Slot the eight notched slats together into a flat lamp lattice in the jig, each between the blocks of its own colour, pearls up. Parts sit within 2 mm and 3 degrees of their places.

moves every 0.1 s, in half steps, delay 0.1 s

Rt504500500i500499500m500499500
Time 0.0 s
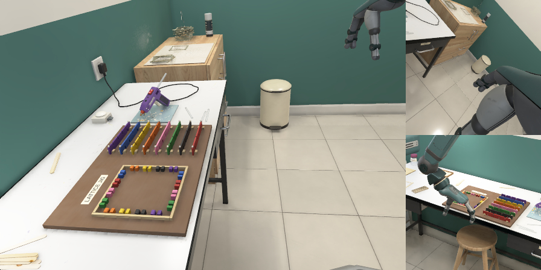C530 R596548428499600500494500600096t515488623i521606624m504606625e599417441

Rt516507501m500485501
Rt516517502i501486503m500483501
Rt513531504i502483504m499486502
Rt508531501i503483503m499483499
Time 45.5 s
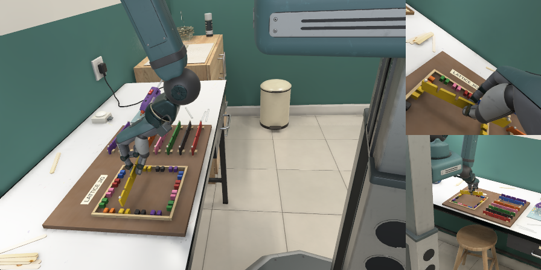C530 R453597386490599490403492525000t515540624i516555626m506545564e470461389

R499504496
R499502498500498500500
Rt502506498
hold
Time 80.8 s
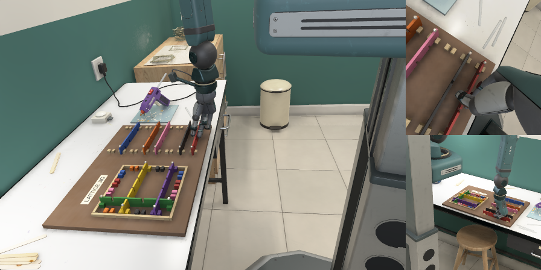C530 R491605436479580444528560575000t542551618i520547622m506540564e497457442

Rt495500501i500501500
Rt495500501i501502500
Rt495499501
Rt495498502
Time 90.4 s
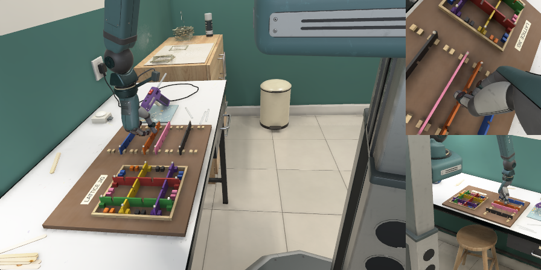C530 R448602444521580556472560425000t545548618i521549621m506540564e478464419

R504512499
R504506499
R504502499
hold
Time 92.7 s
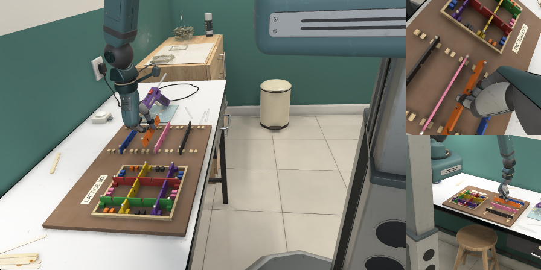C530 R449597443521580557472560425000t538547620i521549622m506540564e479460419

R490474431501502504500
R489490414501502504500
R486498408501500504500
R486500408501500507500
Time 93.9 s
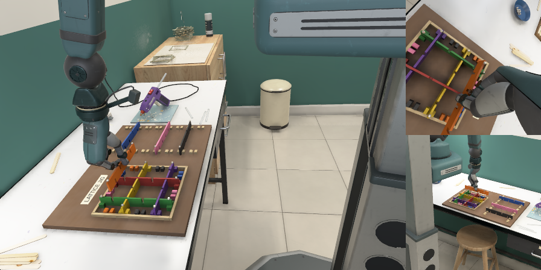C530 R441593390511582557465557425000t538548620i521549622m506540564e472450383

R496516480
R498512491
R500506497
hold
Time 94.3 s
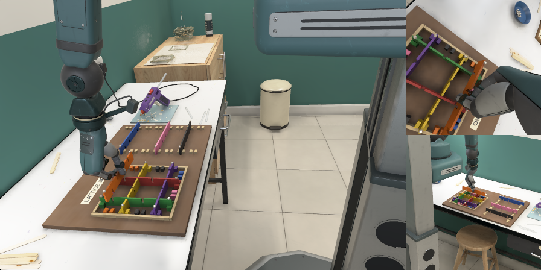C530 R440596386511582556465556425000t538548620i521549622m506540564e471453380

hold
R498502501500502503500
R498506501498504504500
R498512501498504504500
R498516501500502503500
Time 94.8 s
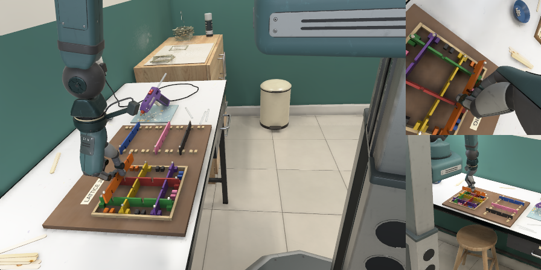C530 R440596386510582556463555425000t538548620i521549622m506540564e471454380

R498516501
R500512500
R500510500
R500508500
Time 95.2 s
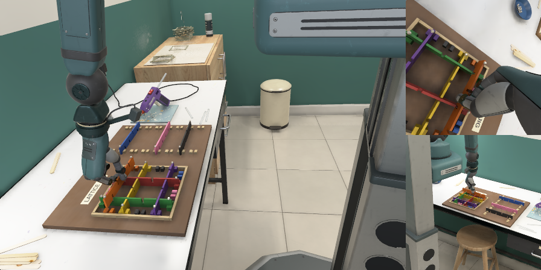C530 R440600386510582556461555426000t538548620i521549622m506540564e470456380

hold
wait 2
R500500500
R500502500500502503500
R501506502
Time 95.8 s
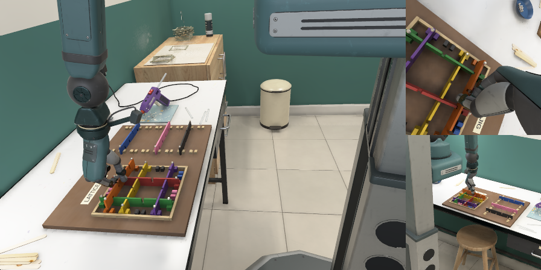C530 R440601386510582556461555426000t538548620i521549622m506540564e470457380

R501508502t498500500
R498508501
R500508500
R500508500
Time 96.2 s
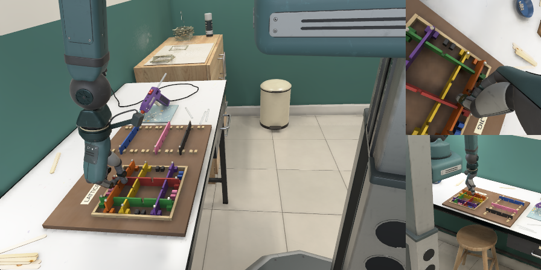C530 R440602386509583556460554426000t538547620i521549622m506540564e470459380

R500506500
hold
hold
hold
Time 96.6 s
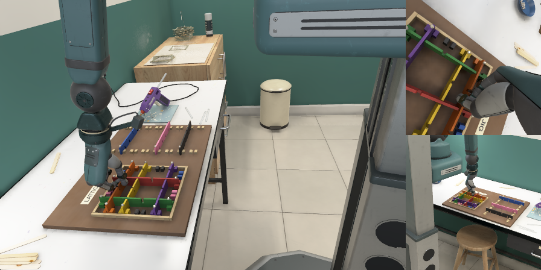C530 R440604386509583556460554426000t538548620i521549622m506540564e469460380

Rt509500498
hold
Rt509500498
hold
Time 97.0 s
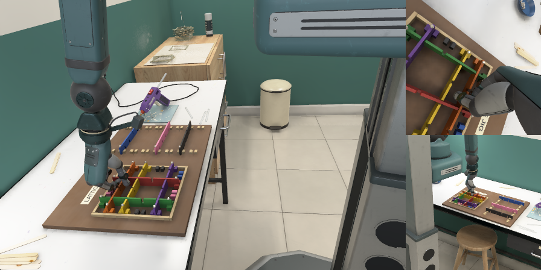C530 R440604386509583556460554426000t545547618i521549622m506540564e469460380

Rt500499500
Rt498500501
Rt497500501
hold
Rt499500500
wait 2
R498490501
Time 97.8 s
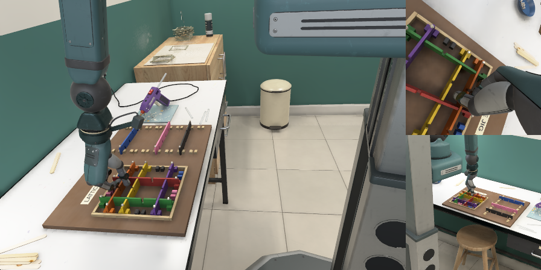C530 R440604386509583556460554426000t545547618i521549622m506540564e469460380

R497478503
R497464505
R496456514502500499500
R492466540502500496500
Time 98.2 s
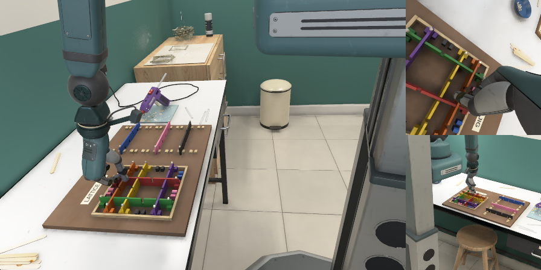C530 R439599387509583556460554426000t545547618i521549622m506540564e470456380

R489482569502502493500
R486494587502502493500
R485498592502500493500
R487500591501500492500
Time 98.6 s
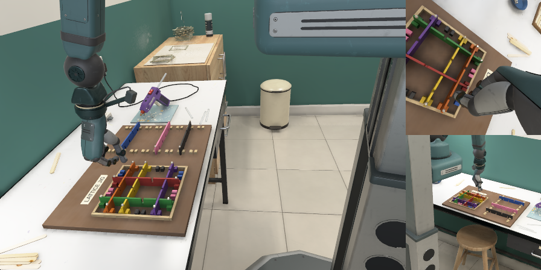C530 R437594400513581557462557427000t545547618i521549622m506540564e472453389

R487500591501500492500
R485500592501500494500
R485500592501498494500
R487500591499498493500
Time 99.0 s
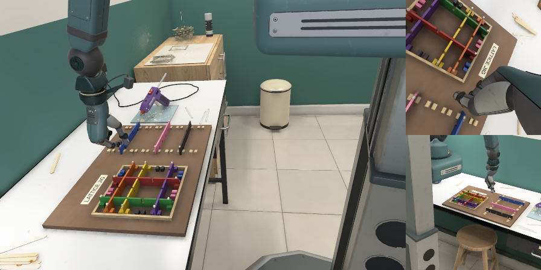C530 R434594420517580557465559427000t545547618i521549622m506540564e473457401

R487500588499498493500
R488502583498498494500
R488506574499496496500
R492514553
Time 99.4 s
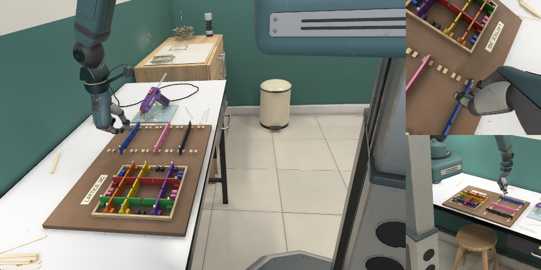C530 R431594439521580557469560426000t545547618i521549622m506540564e475464412

R496522529499498498500
R499520511
R500514503
R500508500
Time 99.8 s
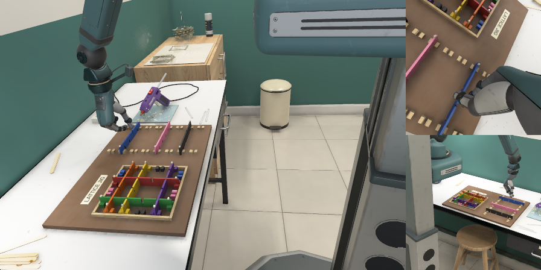C530 R430598447521580556472560425000t545547618i521549622m506540564e476471416

hold
hold
hold
R500506500
R502512499
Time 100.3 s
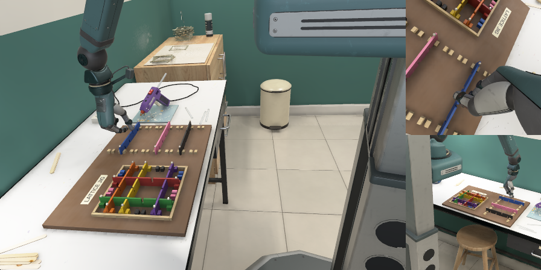C530 R430599447521580556472560425000t545547618i521549622m506540564e476472416

R502518499
R502522499
R503518497
R504512499
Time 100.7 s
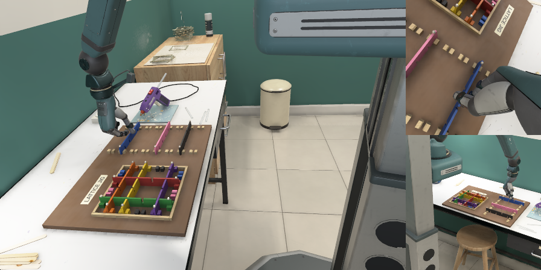C530 R430603447521580556472560425000t545547618i521549622m506540564e475476416

R503506500
R503504500
hold
hold
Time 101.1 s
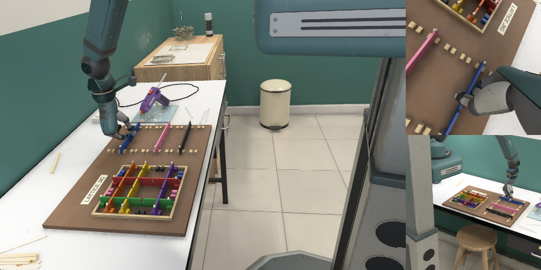C530 R431605447521580556472560425000t545547618i521549622m506540564e475477416

hold
Rt497500501
hold
hold
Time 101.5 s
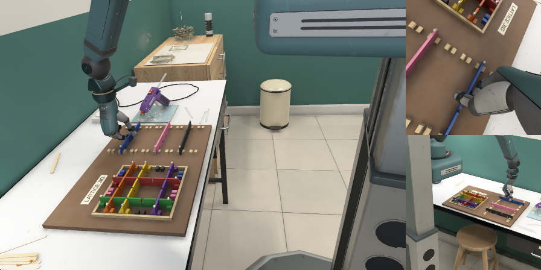C530 R431605447521580556472560425000t545547619i521549622m506540564e475477416

Rt498500500
Rt497500500
hold
hold
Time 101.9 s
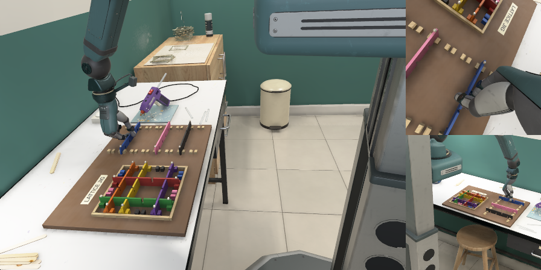C530 R431605447521580556472560425000t542547619i521549622m506540564e475477416

Rt497500501
hold
hold
R500492500
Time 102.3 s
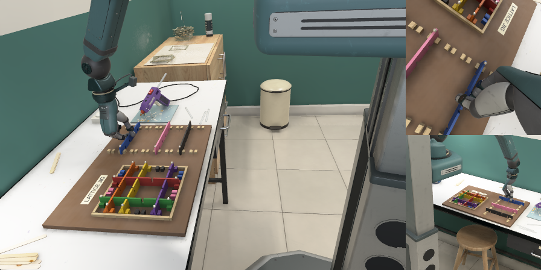C530 R431605446521580556472560425000t539547620i521549622m506540564e475477416

R500482500
R501468502
R503458497500504500500
R505454488500512500500
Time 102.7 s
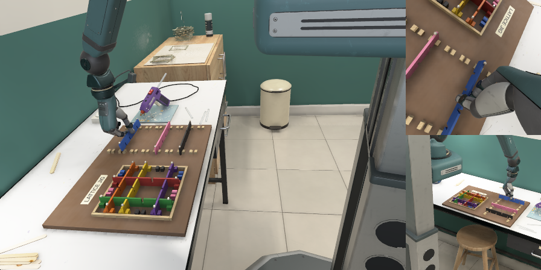C530 R431601447521580557472560425000t538547620i521549622m506540564e476473416

R514458476499522498500
R520474465499536498500
R524492457500544500500
R526500453500546500500
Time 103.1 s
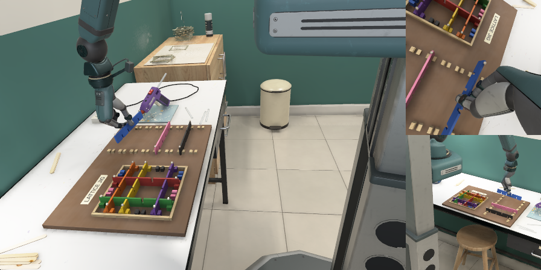C530 R434593442530580552460560431000t538547620i521549622m506540564e476463415

R526500453500548500500
R527500454500548500500
R527500454499546498500
R527500454499546498500
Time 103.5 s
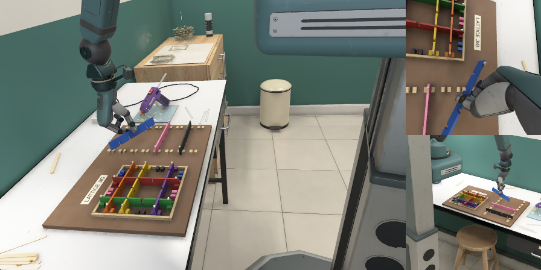C530 R440593432545580540440560447000t538547620i521549622m506540564e476458411

R527500454500548500500
R529500453500548500500
R528500456500548500500
R528500456500548500500
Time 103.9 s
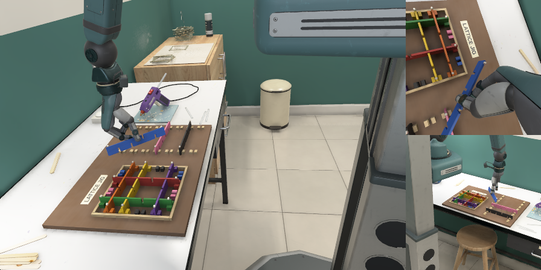C530 R447593420557580519424560475000t538547620i521549622m506540564e475454408

R530500455500546500500
R530500455500546500500
R530500457499546498500
R528502459499542498500
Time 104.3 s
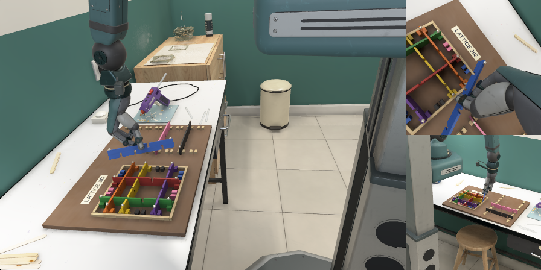C530 R454593409560580498420560503000t538547620i521549622m506540564e475451404

R525504464500536500500
R517508473500526500500
R512512483500518500500
R506514492500510500500
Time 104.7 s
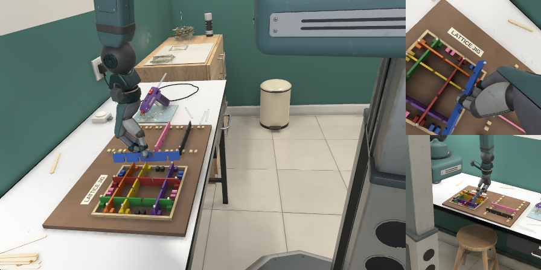C530 R459594400557580482424560524000t538547620i521549622m506540564e475449401

R503512497
R502506499
hold
hold
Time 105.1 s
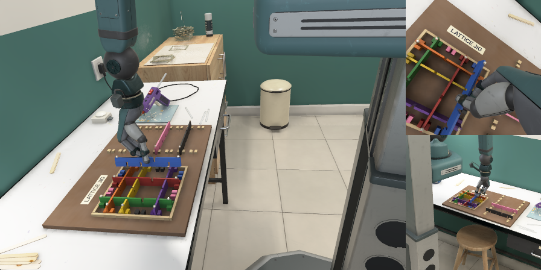C530 R460596399557580479425560528000t538547620i521549622m506540564e474451400

hold
R500506500500502500500
R500510503500504500500
R500514503500504500500
R500516503500504500500
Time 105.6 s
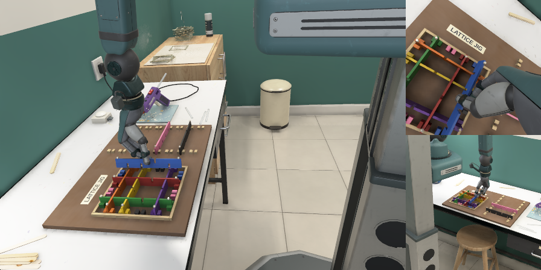C530 R460597399556580478426560529000t538547620i521549622m506540564e474452401

R500514500
R500512500
R500510500
R500508500
